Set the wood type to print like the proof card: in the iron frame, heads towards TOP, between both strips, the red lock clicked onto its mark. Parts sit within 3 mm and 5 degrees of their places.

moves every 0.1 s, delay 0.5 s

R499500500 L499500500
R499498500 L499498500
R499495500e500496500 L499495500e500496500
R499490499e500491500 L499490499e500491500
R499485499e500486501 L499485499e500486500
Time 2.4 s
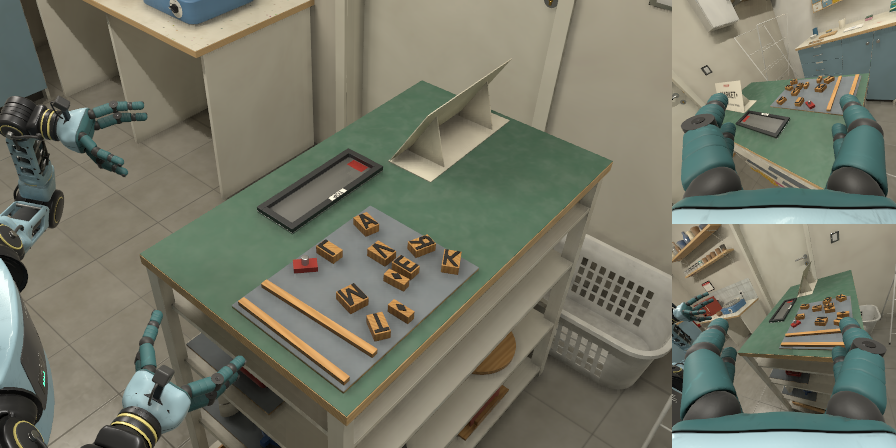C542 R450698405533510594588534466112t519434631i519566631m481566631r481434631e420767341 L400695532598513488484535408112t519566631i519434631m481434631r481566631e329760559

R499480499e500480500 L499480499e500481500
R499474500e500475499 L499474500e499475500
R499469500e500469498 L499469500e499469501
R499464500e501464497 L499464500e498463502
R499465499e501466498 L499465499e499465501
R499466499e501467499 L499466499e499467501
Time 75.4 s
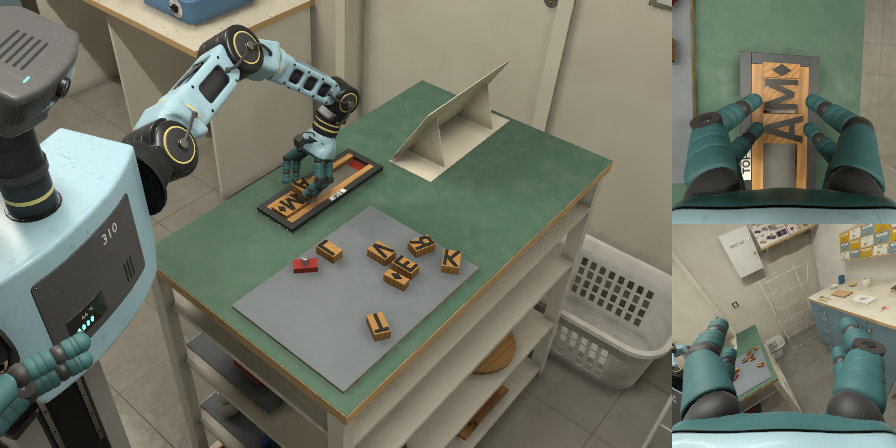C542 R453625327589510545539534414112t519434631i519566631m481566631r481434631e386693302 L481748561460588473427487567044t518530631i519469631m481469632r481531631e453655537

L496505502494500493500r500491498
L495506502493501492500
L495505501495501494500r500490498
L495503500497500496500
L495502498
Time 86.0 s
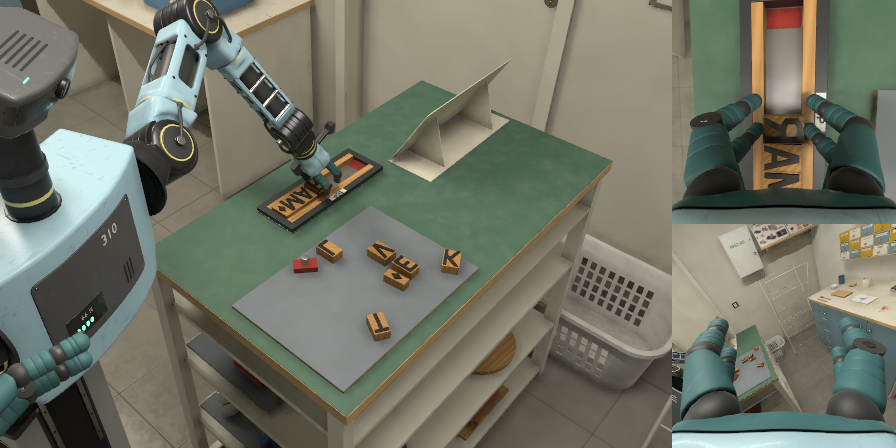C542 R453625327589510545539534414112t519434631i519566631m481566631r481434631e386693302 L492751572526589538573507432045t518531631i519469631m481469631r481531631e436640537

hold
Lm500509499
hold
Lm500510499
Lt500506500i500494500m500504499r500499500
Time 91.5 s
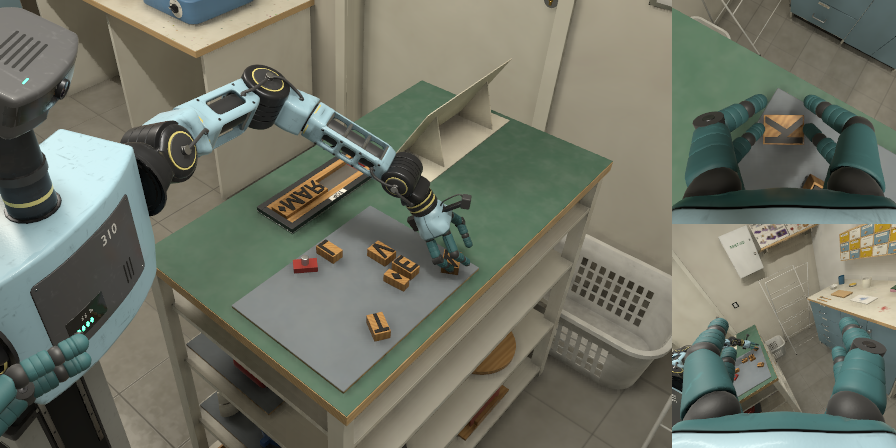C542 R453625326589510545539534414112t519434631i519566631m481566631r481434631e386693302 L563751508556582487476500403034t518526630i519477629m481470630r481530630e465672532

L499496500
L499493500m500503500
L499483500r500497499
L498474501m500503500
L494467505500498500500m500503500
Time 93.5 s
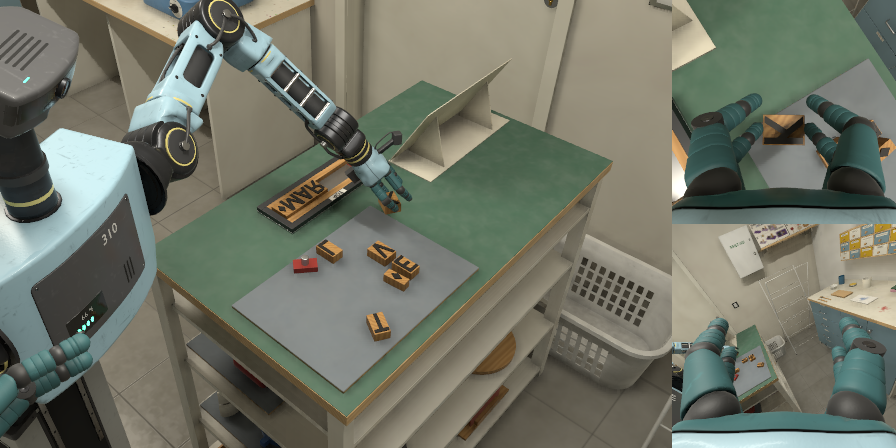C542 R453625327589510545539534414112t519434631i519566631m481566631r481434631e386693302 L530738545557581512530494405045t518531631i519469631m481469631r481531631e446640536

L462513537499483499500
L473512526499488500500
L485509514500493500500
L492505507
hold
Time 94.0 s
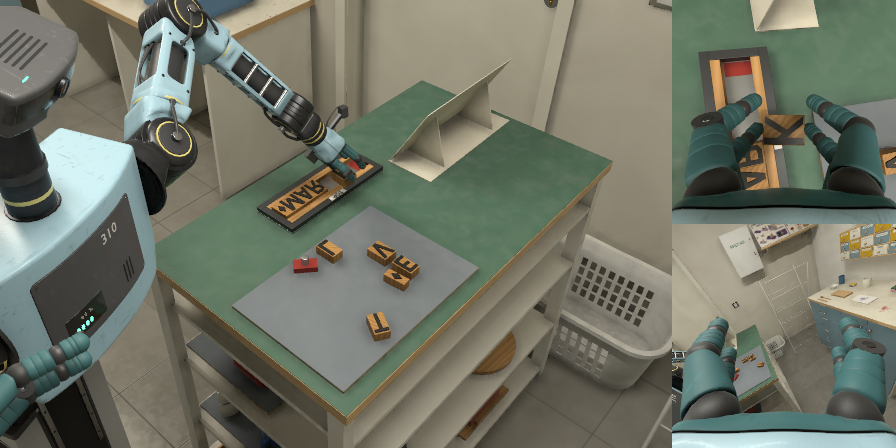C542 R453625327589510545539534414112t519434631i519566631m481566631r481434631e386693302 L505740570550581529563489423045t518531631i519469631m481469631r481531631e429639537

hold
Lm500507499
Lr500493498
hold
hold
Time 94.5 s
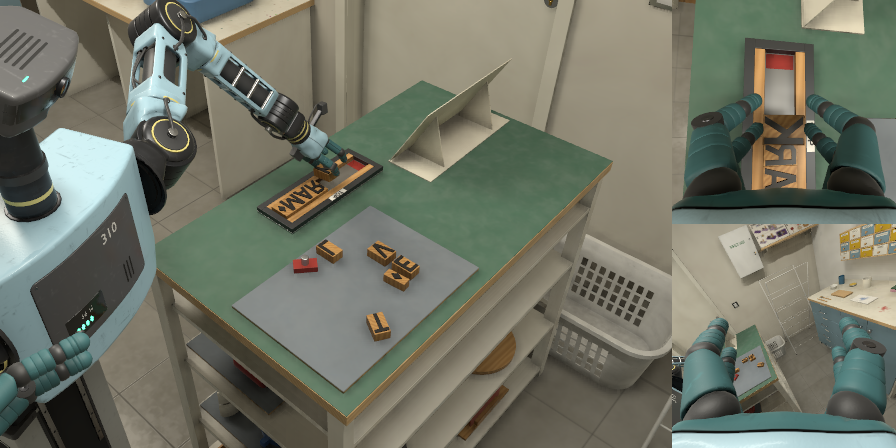C542 R453624327589510545539534414112t519434631i519566631m481566631r481434631e386693302 L496744579547581535573487433045t518531631i519469631m481469631r481531631e424643538

hold
Lr500493499
L500500499
Lm500508499
hold
Lr500493500
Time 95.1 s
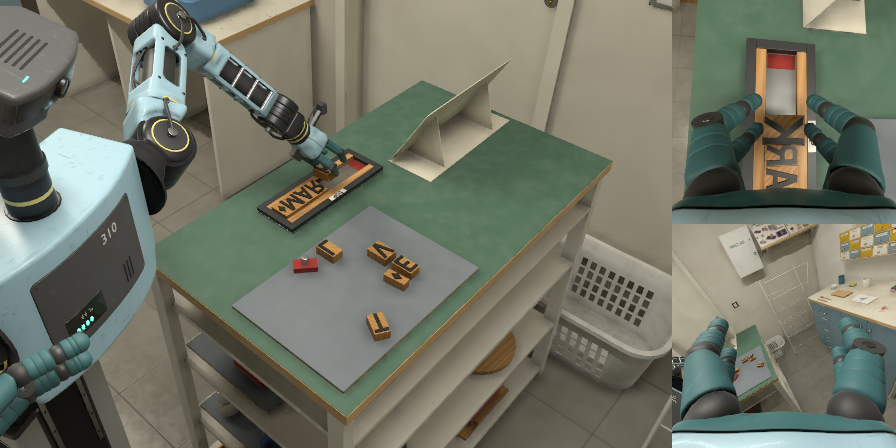C542 R453625327589510545539534414112t519434631i519566631m481566631r481434631e386693302 L496744579546581535573488433045t518531631i519469631m481469631r481531631e424643538

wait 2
L500501500500500501500
L500504500r500492499
L501510500500500502500
L500514500499500502500
L499514501
L499511501
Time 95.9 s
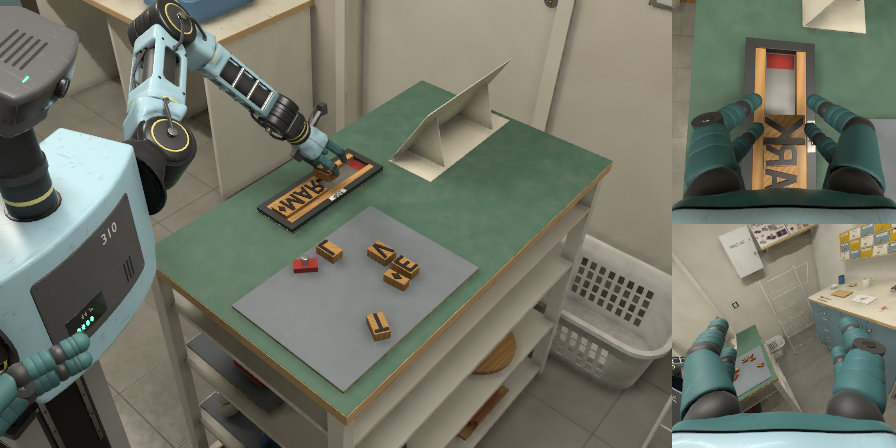C542 R453624327589510545539534414112t519434631i519566631m481566631r481434631e386693302 L496744579546581535573488433045t518531631i519469631m481469631r481531631e424643538

L498507501
L497503501r500491498
L498502501501500501500
L499501500503500503500
L501503498505500505500m500508498
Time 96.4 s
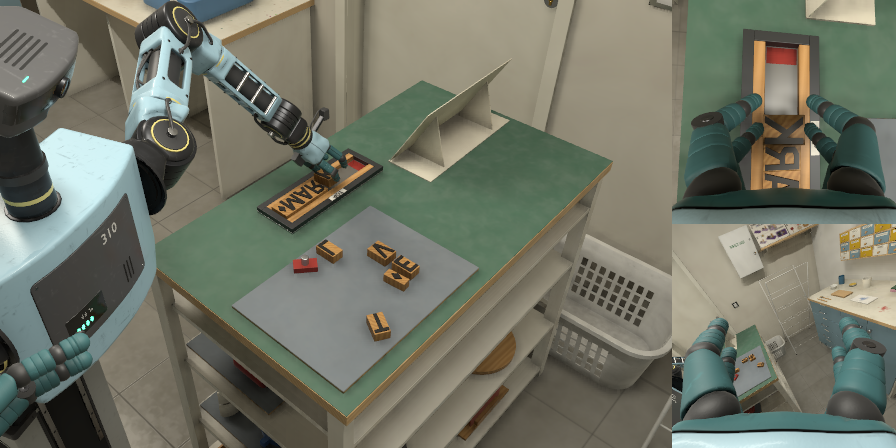C542 R453625327589510545539534414112t519434631i519566631m481566631r481434631e386693302 L497748579545583535573489433045t518531631i519469631m481469631r481531631e426645539

L502505497507500507500
L501505496506500507500
L500504496505500505500
L499502496503500503500m500509499
L498501496
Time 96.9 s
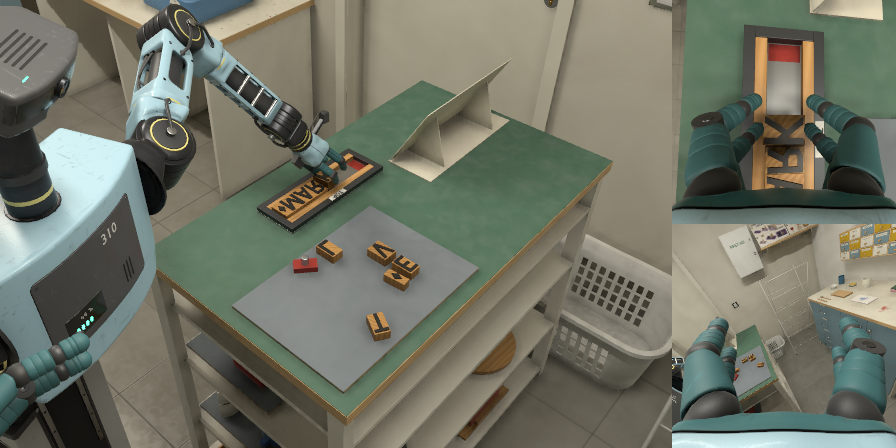C542 R453625327589510545539534414112t519434631i519566631m481566631r481434631e386693302 L496750580543583536573491433045t518531631i519469631m481469631r481531631e427647539

hold
hold
Lr500491499
L499500499
hold
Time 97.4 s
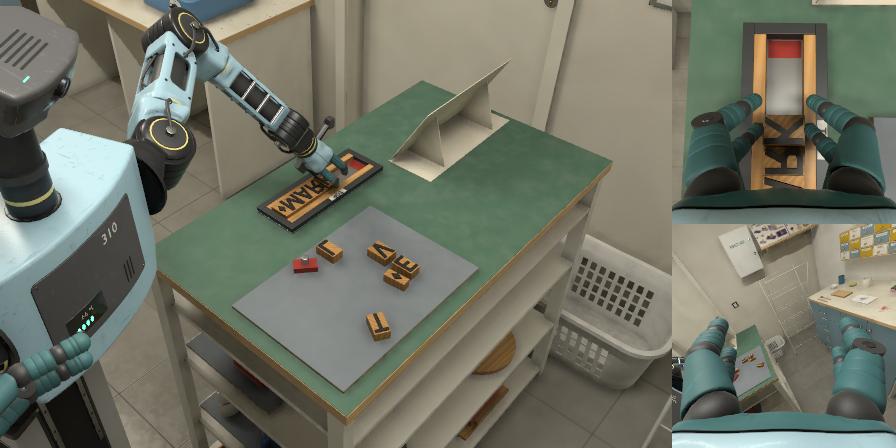C542 R453625327589510545539534414112t519434631i519566631m481566631r481434631e386693302 L497752579537583541574501432045t518531631i519469631m481469631r481531631e428648540

hold
Lt500506500i500494499m500503499r500497499
Lt500509501i500491500m500499500r500502500
Lm500498500r500504500
Lt500504500i500495500m500497500r500505500
Lm500496500r500506500
Lm500495500r500507500
Lm500495500r500507500
Lr500506500
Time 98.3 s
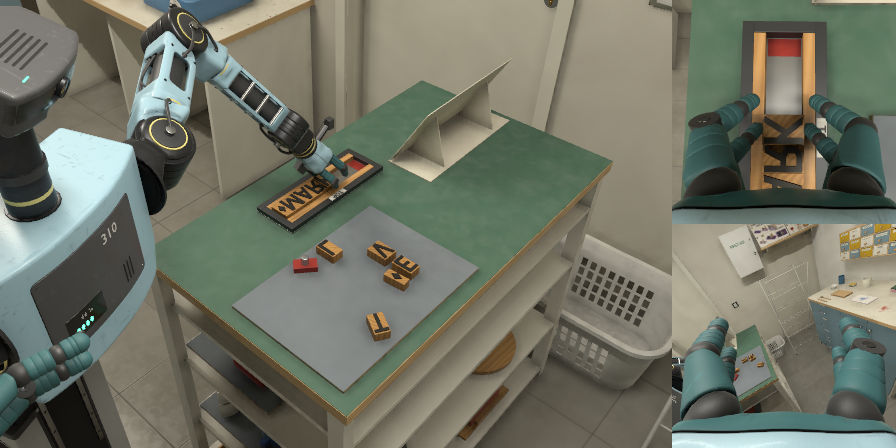C542 R453625327589510545539534414112t519434631i519566631m481566631r481434631e386693302 L496752578537583542574501432054t518535631i519466631m481468631r481531631e428648540

Lr500505500
Lr500502500
L499499500
L499497500
L499493500
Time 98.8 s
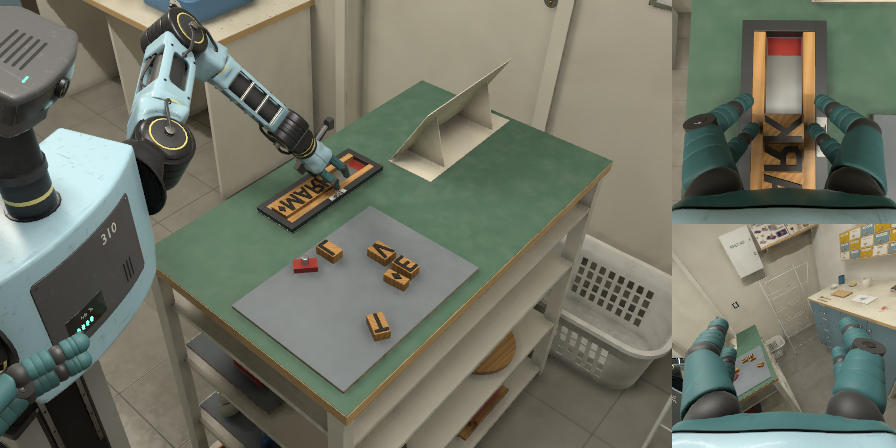C542 R453625327589510545539534414112t519434631i519566631m481566631r481434631e386693302 L496752578537583541574501432062t518539631i519461631m481463631r481537631e428648540

L500484500r500499500
L500474498
L502468494
L506467488
L513473476
L521482463
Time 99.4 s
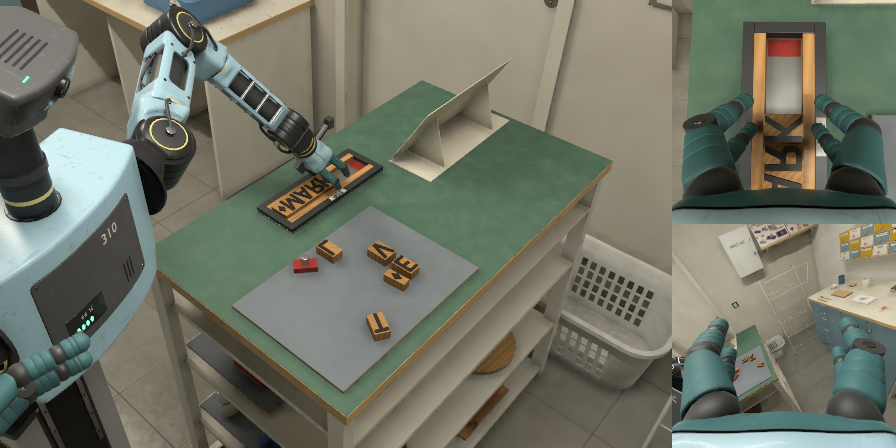C542 R453624327589510545539534414112t519434631i519566631m481566631r481434631e386693302 L496751578537583541574501432062t518539631i519461631m481461631r481541631e428648540

L531491447
L538497434
L544499425500500499500
L546499420
L548499417
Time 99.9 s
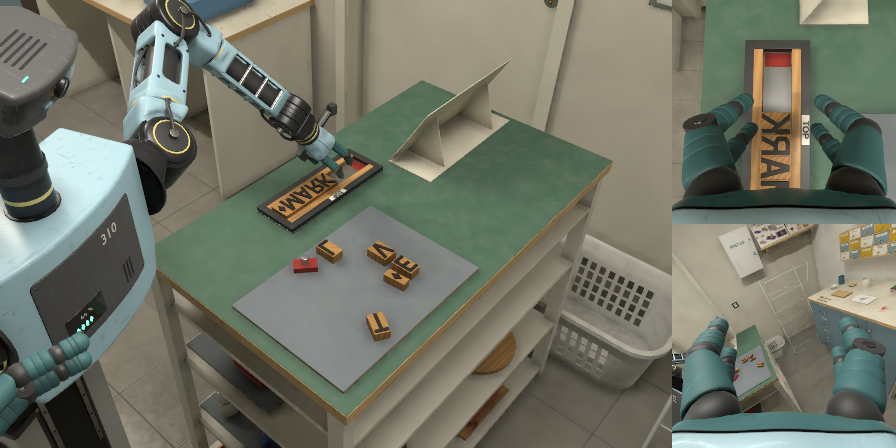C542 R453625327589510544539534414112t519434631i519566631m481566631r481434631e386693302 L499740574537583542574501432063t518539631i519461631m481461631r481540631e426641538

L548499416501500499500
L547501417
L545503420500500498500
L540506428
L534508438
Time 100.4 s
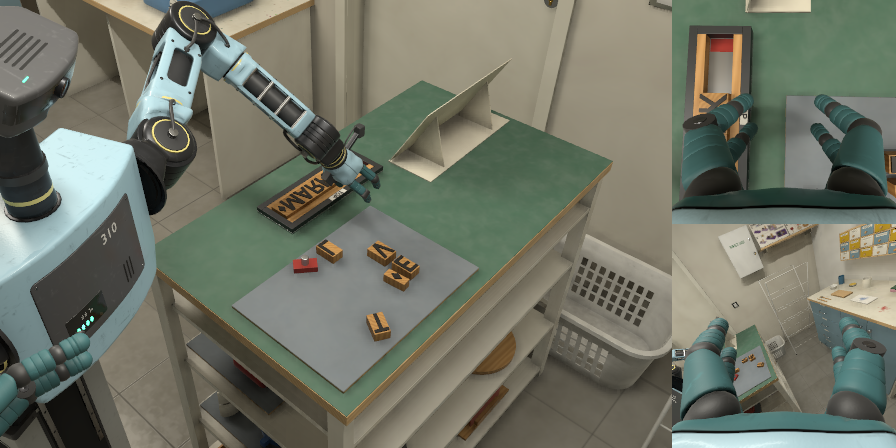C542 R453625327589510544539534414112t519434631i519566631m481566631r481434631e386693302 L514739548537583542574501433063t518539631i519461631m481461631r481540631e433645539

L524510454
L516509468
L509508482
hold
hold
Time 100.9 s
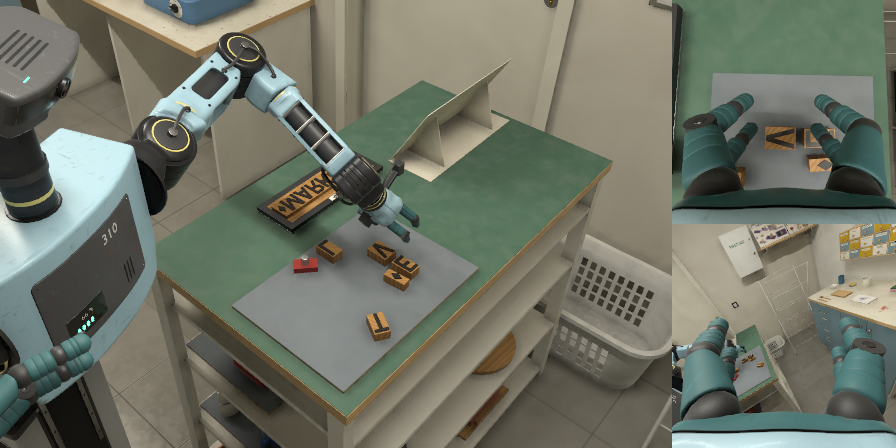C542 R453625326589510544539534414112t519434631i519566631m481566631r481434631e386693302 L532740518538582542574500433063t518539631i519461631m481461631r481540631e455659537

hold
hold
L500501499
L502503497
L504507496
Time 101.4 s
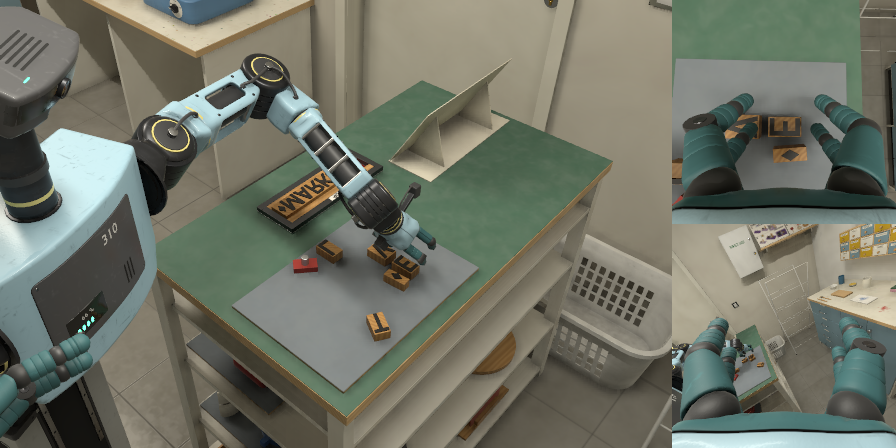C542 R453625326589510545539534414112t519434631i519566631m481566631r481434631e386693302 L538743507538582542574500433063t518539631i519461631m481461631r481540631e465667532

L504512496
L503515498
L501516499
L500513500
L499509500
L500505499
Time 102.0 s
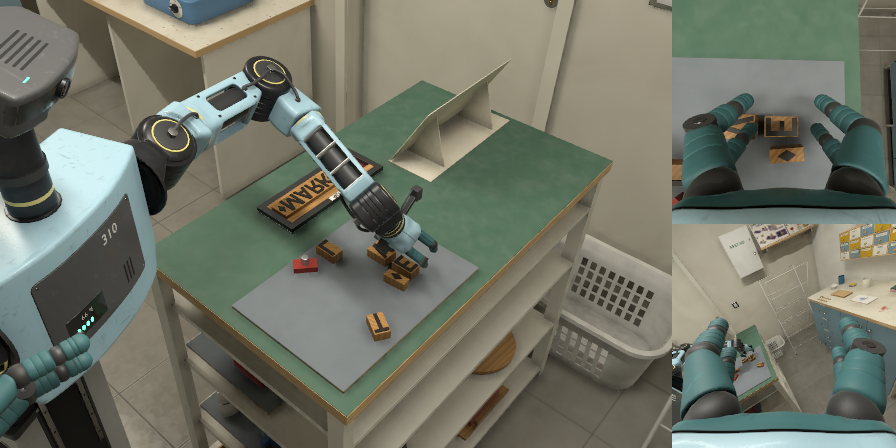C542 R453625326589510545539534414112t519434631i519566631m481566631r481434631e386693302 L539744506539582542574500433063t518539631i519461631m481461631r481540631e466668531

L501502498
L503500497
L504499495
L504499495
L503500496
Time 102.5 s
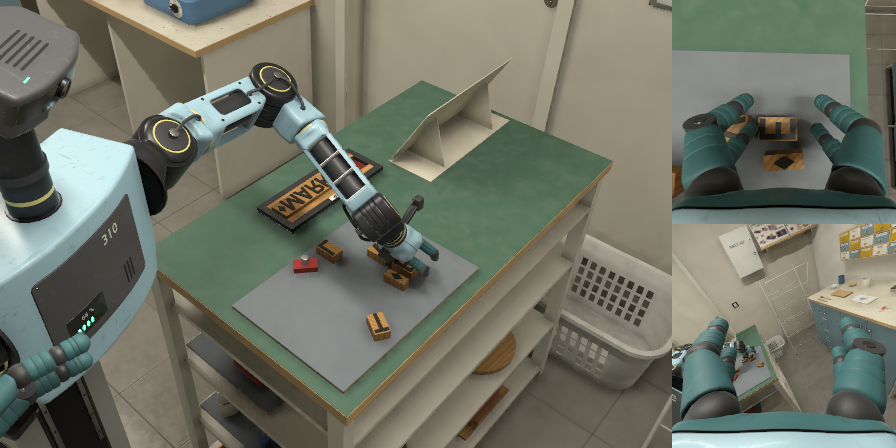C542 R453625326589510545539534414112t519434631i519566631m481566631r481434631e386693302 L539750506539582542574500433063t518539631i519461631m481461631r481540631e468670530

L501500499
L499501501
L497502502
L496504503
hold
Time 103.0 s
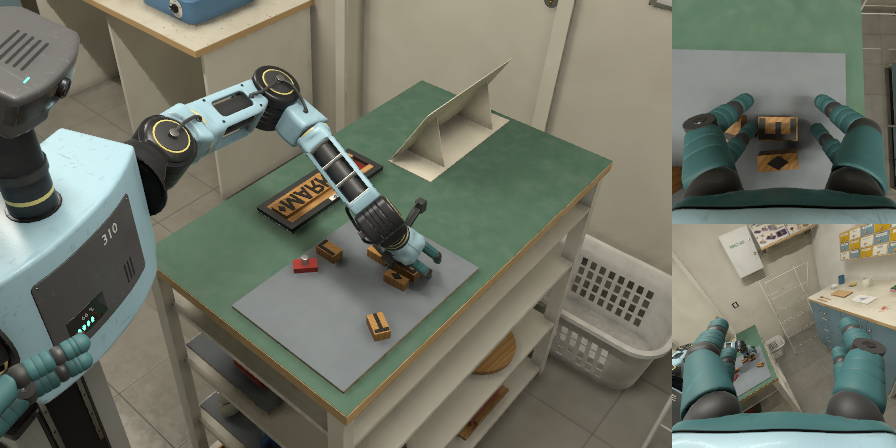C542 R453625326589510545539534414112t519434631i519566631m481566631r481434631e386693302 L541750504539582542574500433063t518539631i519461631m481461631r481540631e470671529

L498503501
hold
L499501500
hold
hold
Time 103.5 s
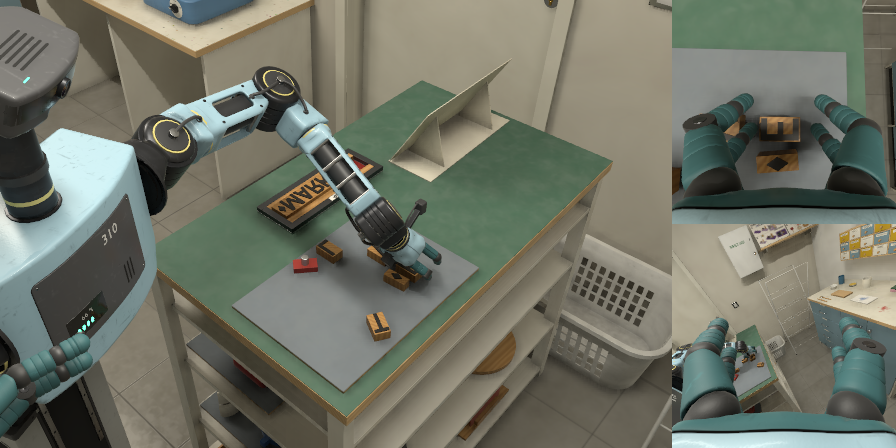C542 R453625326589510545539534414112t519434631i519566631m481566631r481434631e386693302 L541751504539582542574500433063t518539631i519461631m481461631r481540631e470672529

hold
hold
L499499501
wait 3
Lt500495500i500505500m500505500r500495500
hold
Lt500495500i500505500m500505500r500495500
Lt500495500i500505500m500505500r500495500
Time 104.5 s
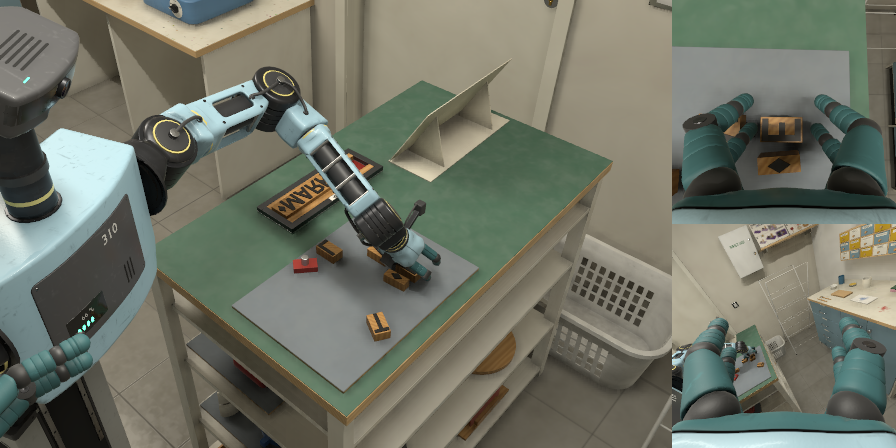C542 R453625326589510545539534414112t519434631i519566631m481566631r481434631e386693302 L541752505539582542574500433063t518539631i519461631m481461631r481540631e470672529

Li500505500m500505500r500495500
Lt500497500i500505500m500505500r500495500
Lt500489498i500517497m500517497r500483497
Lt500496499i500505499m500505499r500495499
L499498500t500501500i500498500m500501500r500499500
L499496500
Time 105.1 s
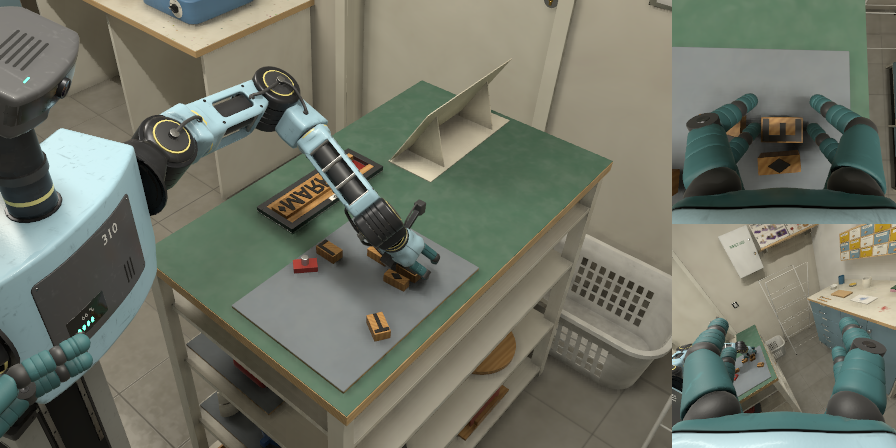C542 R453625326589510545539534414112t519434631i519566631m481566631r481434631e386693302 L541752505539582542574500433052t518534631i519466631m481466631r481535631e470672529

L498488501
L498478501r500498500
L497470503r500497500
L495466508
L491470517501500500500m500503499
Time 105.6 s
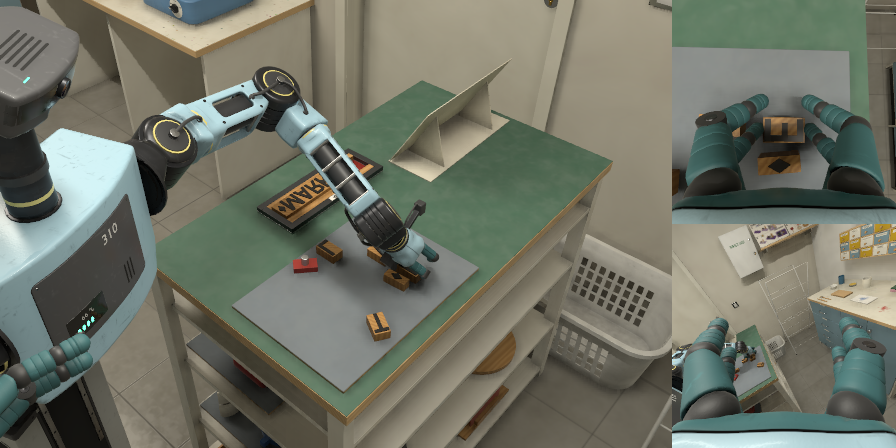C542 R453625326589510545539534414112t519434631i519566631m481566631r481434631e386693302 L541752505539582542574500433035t518527630i519475630m481469631r481532631e470672529

L486478530501500501500r500497500
L479487544502499502500
L472494557r500496500
L467497568502500502500m500503500e455473517
L464499574502500503500
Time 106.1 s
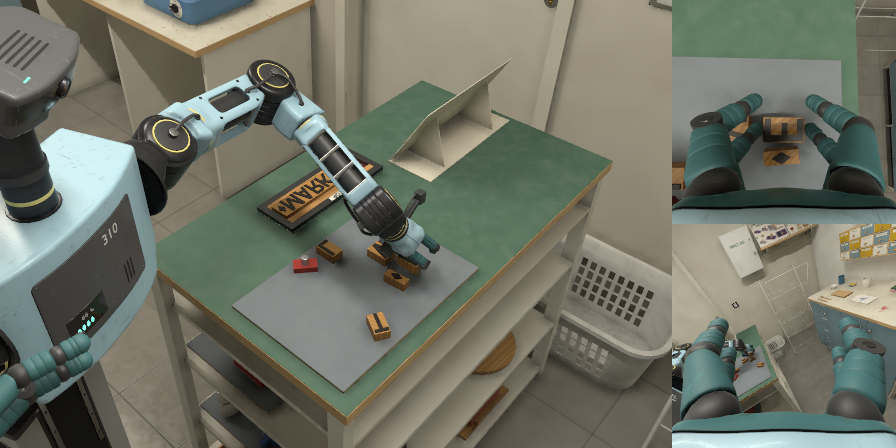C542 R453625326589510545539534414112t519434631i519566631m481566631r481434631e386693302 L540744505539582542574499433044t518530631i519470631m481468631r481532631e467669531

L462499578502500503500m500504500r500496500
L460500579502500503500
L460499580503500503500r500496499
L461499580r500495499
L461500579503500502500m500505499
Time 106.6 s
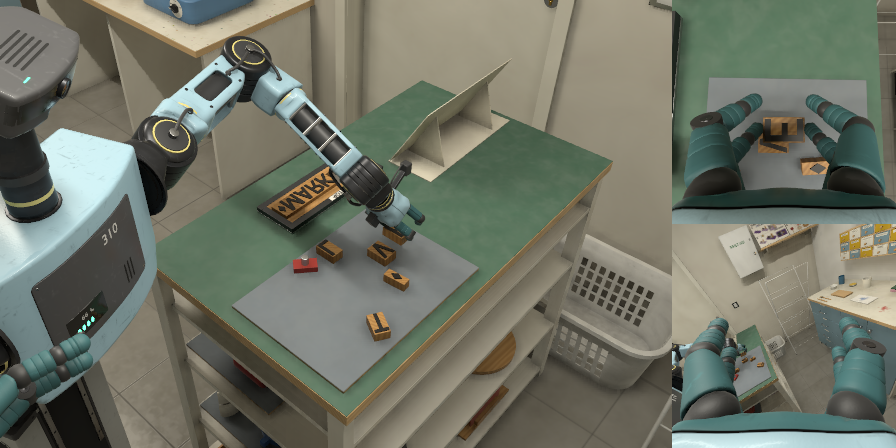C542 R453625326589510545539534414112t519434631i519566631m481566631r481434631e386693302 L532739522537582544574502433044t518530631i519470631m481468631r481532631e455659537

L462501578502500502500
L464504572502500503500
L468507563502500502500
L475509550502500502500r500495499e497501500
L482510536m500506499
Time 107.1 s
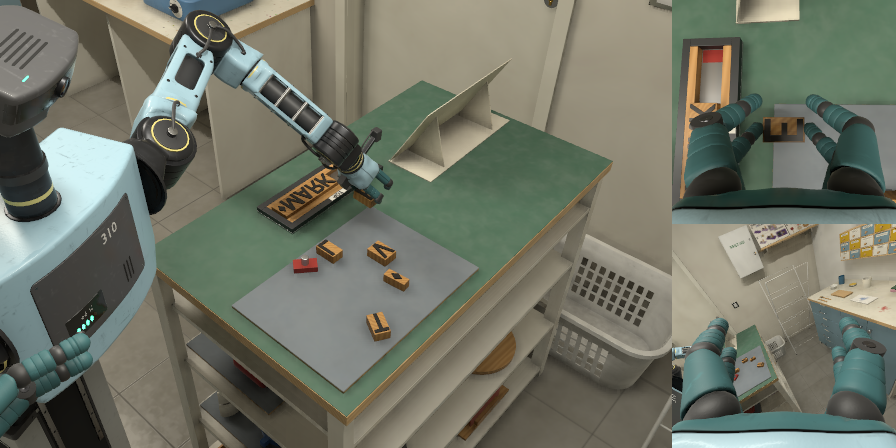C542 R453625327589510545539534414112t519434631i519566631m481566631r481434631e386693302 L518739552534582546573507432044t518530631i519470631m481468631r481531631e438649540

L488508523
L493506512
L496503505501500500500
Lr500494499
L499500500m500506499
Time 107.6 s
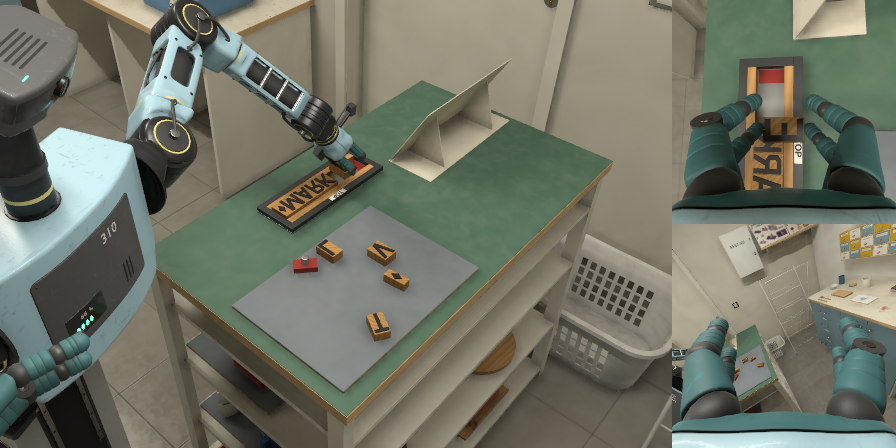C542 R453625327589510545539534414112t519434631i519566631m481566631r481434631e386693302 L505741579532582548573511433044t518530631i519470631m481468631r481531631e433644539

hold
hold
Lm500507499
hold
L500499499
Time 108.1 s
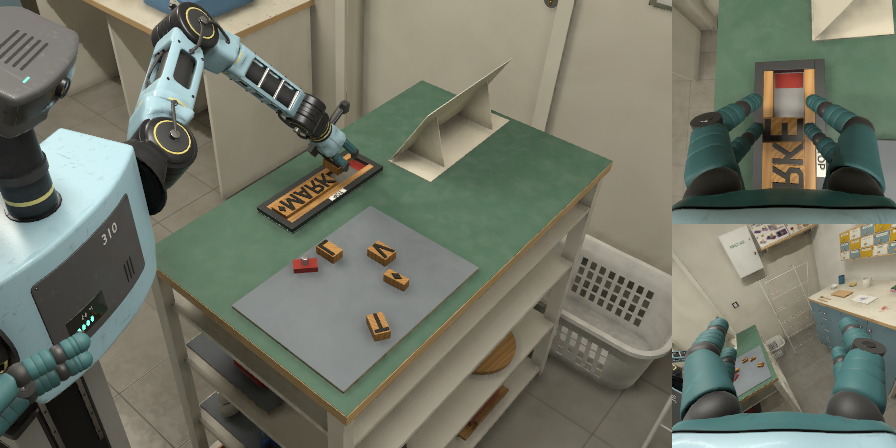C542 R453624327589510545539534414112t519434631i519566631m481566631r481434631e386693302 L502744585532582548573512433044t518530631i519470631m481469631r481531631e433646539

hold
Lr500493498
L499499499
hold
Lr500493499
Lm500508499
hold
L499502500
